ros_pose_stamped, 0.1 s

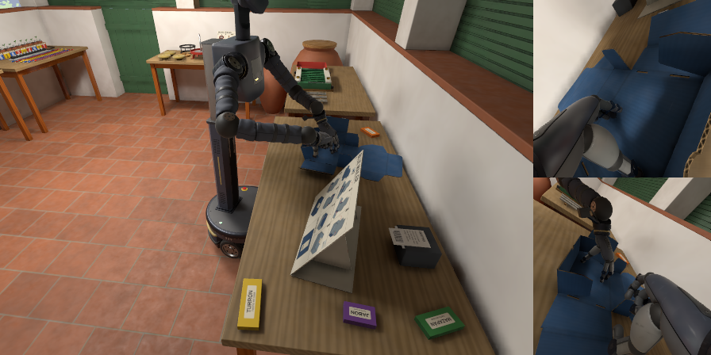R 509 -210 125, 11 33 -94, 29 89 34, 28, tips 16 17 107, 16 77 107, 7 43 74, -10 40 66, -21 39 59. L 500 29 16, 2 -1 -100, -84 55 -2, 94, tips 13 7 124, 21 -103 125, 3 -100 125, -12 -104 122, -28 -103 103. Base. Camera 665 -1380 780, -28 77 -57, 94 34 0
right_pose: {position: {x: 0.5092, y: -0.2102, z: 0.1254}, orientation: {x: 0.154, y: 0.973, z: 0.172, w: 0.030}}
right_gripper: {position: 0.0278}
right_thumb: {thumb_x: 0.0158, thumb_y: 0.0171, thumb_z: 0.1066}
right_index: {index_x: 0.0161, index_y: 0.0767, index_z: 0.1073}
right_middle: {middle_x: 0.0066, middle_y: 0.0431, middle_z: 0.0738}
right_ring: {ring_x: -0.0102, ring_y: 0.0403, ring_z: 0.0660}
right_little: {little_x: -0.0212, little_y: 0.0395, little_z: 0.0592}
left_pose: {position: {x: 0.5004, y: 0.0290, z: 0.0155}, orientation: {x: -0.475, y: 0.880, z: -0.008, w: 0.007}}
left_gripper: {position: 0.0936}
left_thumb: {thumb_x: 0.0134, thumb_y: 0.0072, thumb_z: 0.1244}
left_index: {index_x: 0.0208, index_y: -0.1032, index_z: 0.1251}
left_middle: {middle_x: 0.0030, middle_y: -0.0996, middle_z: 0.1246}
left_ring: {ring_x: -0.0121, ring_y: -0.1042, ring_z: 0.1217}
left_little: {little_x: -0.0281, little_y: -0.1031, little_z: 0.1029}
base: {forward: 0.0000, left: 0.0000, turn_left: 0.000}

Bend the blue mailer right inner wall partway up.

right_pose: {position: {x: 0.5095, y: -0.2208, z: 0.1123}, orientation: {x: 0.155, y: 0.972, z: 0.174, w: 0.026}}
right_thumb: {thumb_x: 0.0158, thumb_y: 0.0171, thumb_z: 0.1065}
right_index: {index_x: 0.0162, index_y: 0.0759, index_z: 0.1077}
right_middle: {middle_x: 0.0066, middle_y: 0.0432, middle_z: 0.0735}
right_ring: {ring_x: -0.0104, ring_y: 0.0403, ring_z: 0.0654}
right_little: {little_x: -0.0210, little_y: 0.0397, little_z: 0.0588}
left_pose: {position: {x: 0.4977, y: 0.0302, z: 0.0041}, orientation: {x: -0.474, y: 0.880, z: 0.002, w: -0.002}}
left_gripper: {position: 0.0955}
left_thumb: {thumb_x: 0.0147, thumb_y: 0.0089, thumb_z: 0.1242}
left_index: {index_x: 0.0207, index_y: -0.1024, index_z: 0.1252}
left_middle: {middle_x: 0.0038, middle_y: -0.1033, middle_z: 0.1255}
left_ring: {ring_x: -0.0121, ring_y: -0.1040, ring_z: 0.1218}
left_little: {little_x: -0.0280, little_y: -0.1030, little_z: 0.1030}
